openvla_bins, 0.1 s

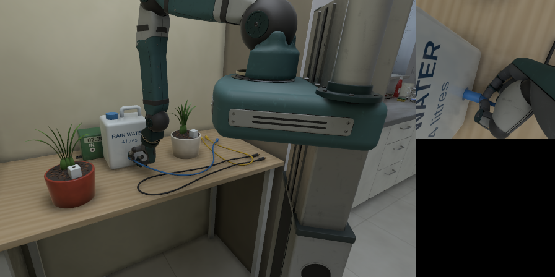R -293 86 936, -88 38 29, 48 67 57, 0, tips 17 38 106, 18 57 109, 7 45 63. Base. Camera 466, 4 -93 -35

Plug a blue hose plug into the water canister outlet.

130 129 126 128 127 128 1 128 128 128 128 128 128 128 128 128 128 128 128
